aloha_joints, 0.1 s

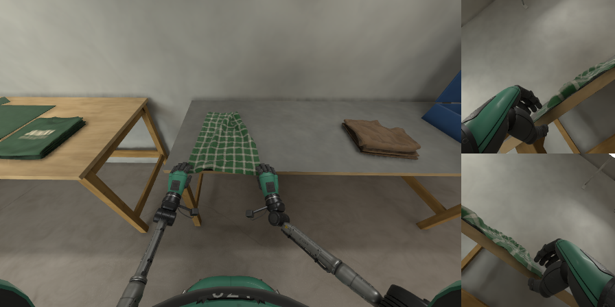R joints 9 24 -42 77 -111 -37 140, 546 -129 4, 84 12 -53, 53 7 85, 34, tips 15 22 125, 21 71 125, 4 72 125, -12 72 122, -28 74 109. L joints -2 1 2 77 -24 24 24, 552 191 5, 83 -12 -54, -53 8 -84, 34, tips 15 -22 125, 21 -71 125, 4 -72 125, -13 -72 122, -27 -74 109. Torso joints 319. Base. Head 0 42. Camera 108 0 578, 70 0 -71, 0 -100 0
[-0.028, 0.016, 0.029, 1.350, -0.421, 0.418, 0.421, 0.35, 0.015, -0.022, 0.125, 0.021, -0.071, 0.125, 0.004, -0.072, 0.125, -0.013, -0.072, 0.122, -0.027, -0.074, 0.109, 0.162, 0.421, -0.726, 1.349, -1.944, -0.643, 2.437, 0.35, 0.015, 0.022, 0.125, 0.021, 0.071, 0.125, 0.004, 0.072, 0.125, -0.012, 0.072, 0.122, -0.028, 0.074, 0.109, 0.319, 0.000, 0.000, 0.000, 0.001, 0.733]

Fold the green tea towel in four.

[-0.028, 0.016, 0.029, 1.350, -0.421, 0.418, 0.420, 0.31, 0.015, -0.026, 0.124, 0.021, -0.071, 0.125, 0.004, -0.071, 0.124, -0.013, -0.070, 0.122, -0.027, -0.071, 0.109, 0.161, 0.421, -0.725, 1.349, -1.944, -0.643, 2.436, 0.31, 0.015, 0.026, 0.124, 0.021, 0.070, 0.125, 0.004, 0.071, 0.125, -0.012, 0.069, 0.122, -0.028, 0.071, 0.109, 0.319, 0.000, 0.000, 0.000, -0.001, 0.733]
